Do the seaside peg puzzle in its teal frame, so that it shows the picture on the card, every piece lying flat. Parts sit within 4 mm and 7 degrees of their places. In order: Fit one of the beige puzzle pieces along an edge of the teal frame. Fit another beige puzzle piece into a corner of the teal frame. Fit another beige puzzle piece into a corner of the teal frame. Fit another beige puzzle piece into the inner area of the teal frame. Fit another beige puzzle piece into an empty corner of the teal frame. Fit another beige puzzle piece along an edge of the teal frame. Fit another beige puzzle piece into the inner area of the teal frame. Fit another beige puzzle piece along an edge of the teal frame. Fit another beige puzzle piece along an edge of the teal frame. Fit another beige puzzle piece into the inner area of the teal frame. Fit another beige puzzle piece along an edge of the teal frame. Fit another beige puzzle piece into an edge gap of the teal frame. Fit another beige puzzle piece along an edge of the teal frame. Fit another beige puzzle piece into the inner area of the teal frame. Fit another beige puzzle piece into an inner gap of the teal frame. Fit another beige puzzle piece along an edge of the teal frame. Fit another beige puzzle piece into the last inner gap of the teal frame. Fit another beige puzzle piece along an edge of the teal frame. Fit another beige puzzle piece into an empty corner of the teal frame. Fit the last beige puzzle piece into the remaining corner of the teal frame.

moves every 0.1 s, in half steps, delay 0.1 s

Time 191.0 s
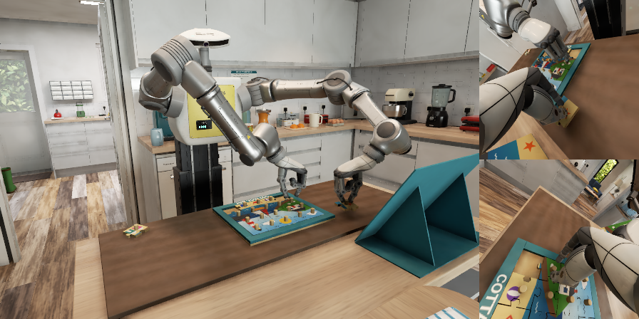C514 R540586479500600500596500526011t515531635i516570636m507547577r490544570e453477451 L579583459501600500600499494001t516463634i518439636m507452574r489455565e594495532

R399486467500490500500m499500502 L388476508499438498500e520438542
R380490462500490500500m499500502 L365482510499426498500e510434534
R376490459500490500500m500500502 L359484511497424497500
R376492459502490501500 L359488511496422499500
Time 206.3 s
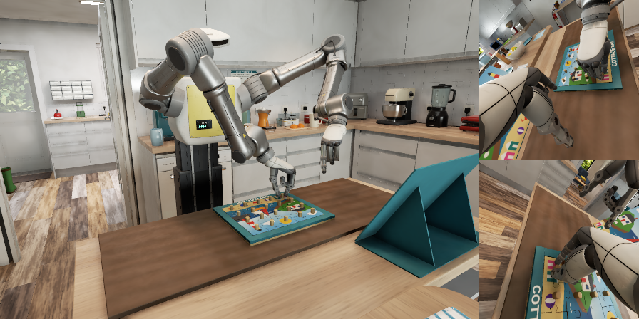C514 R535590492500600501600500509005t516534635i517565636m507547573r489545565e464472458 L575567493500600500546500589074t509510633i516388634m507453580r490456571e603459580

R498486499t499497499m500501504r500499505
R496480499m499501504r500499505
R489474495m499500502
R475470483500502500500i500499500m500500502
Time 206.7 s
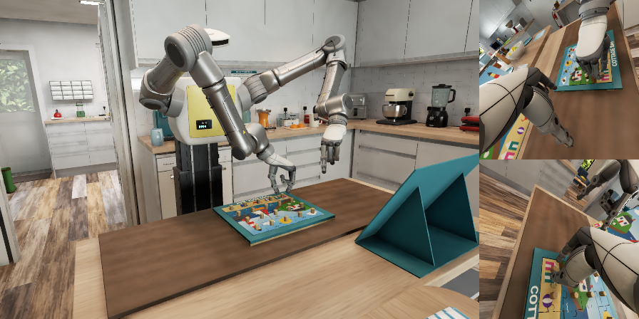C514 R534586491500600501600500509011t515531634i516570635m507548577r490543570e462469458 L575567493500600500546500589074t509510633i516388634m507453580r490456571e603459580

R449468460500504500500m500500502
R419472438500506500500t500498500i500501500
R400474422500508500500t499495500i500505500m500500502
R394474416500510500500t499492500i500509500e377484466
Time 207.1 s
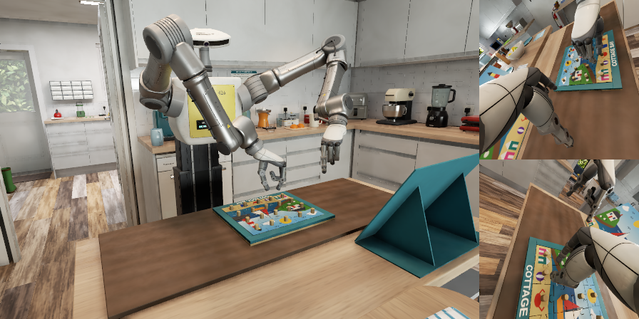C514 R520580479501600501600499505014t515529634i517571635m507548579r490543571e443464451 L575567493500600500546500589074t509510633i516388634m507453580r490456571e603459580

R394472416499510502500t498490500i499511500
R395474419499510502500t498489500i499511500
R396472417499508502500t498489500i500511500
R396472415499508502500t498489500i500511500
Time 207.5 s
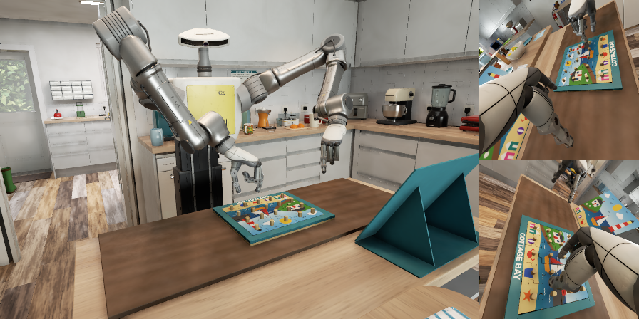C514 R498575461501600500600499498033t513517634i516585635m507547580r490543571e414462448 L575567493500600500546500589074t509510633i516388634m507453580r490456571e603459580

R394474414499510502500t498489500i500511500
R394474414499510502500t498489500i500511500
R398474417499510502500t498489500i500511500 L498498501
R402474423500508500500t498489500i500511500e389522529
